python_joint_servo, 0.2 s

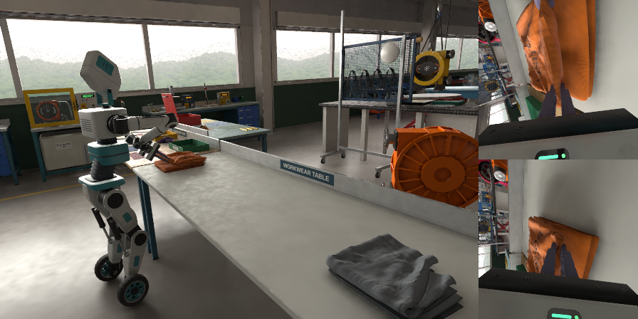R joints 90 8 -126 127 -147 102 52, 423 -81 879, 77 -15 -62, -61 12 -78, 12. L joints 83 37 -122 132 7 -77 18, 460 99 880, 77 -16 -62, -61 13 -78, 11. Torso joints 377. Base. Camera -694 -1972 1417, 67 70 -25, 71 -70 -5
right.servo_j([1.565, 0.134, -2.200, 2.208, -2.572, 1.779, 0.900])
right.gripper.move(0.012)
left.servo_j([1.455, 0.639, -2.125, 2.304, 0.125, -1.351, 0.313])
left.gripper.move(0.011)
torso.move(0.377)
base.move(0.000, 0.000, 0.000)

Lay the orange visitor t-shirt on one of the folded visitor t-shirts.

right.servo_j([1.556, 0.128, -2.204, 2.208, -2.576, 1.786, 0.907])
right.gripper.move(0.007)
left.servo_j([1.439, 0.640, -2.133, 2.304, 0.099, -1.357, 0.322])
left.gripper.move(0.003)
